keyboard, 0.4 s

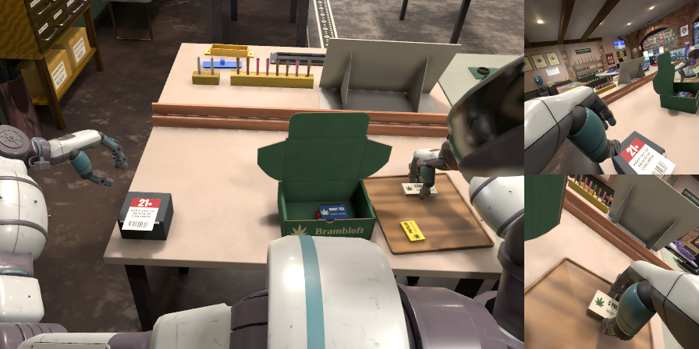R 494 877 996, 1 100 0, -5 0 100, 43, tips 21 25 153, 30 88 155, 6 89 154. L -349 711 839, 46 88 14, -41 34 -84, 32, tips 21 -32 153, 30 -84 155, 6 -84 154. Base. Camera 1686, 2 65 76, 100 -3 0

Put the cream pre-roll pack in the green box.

R> a9 r44 s11 i1 q3 x15
